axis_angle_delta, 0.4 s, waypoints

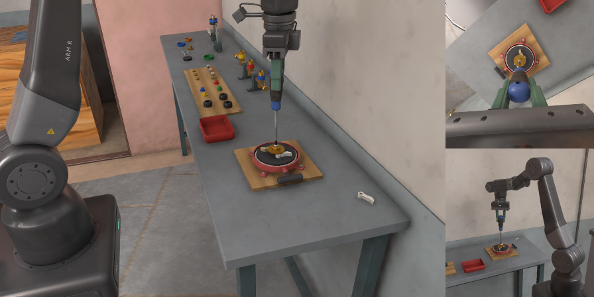R 581 136 233, 0 0 -100, 50 86 0, 31. Base. Camera 309 -584 542, 15 83 -53, 97 -22 -6

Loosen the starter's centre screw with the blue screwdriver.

position: 0.0 0.1 -0.2; rotation: 0.00 0.00 1.00 53.3; gripper: 2.2
base: 0.0 0.0 0.0
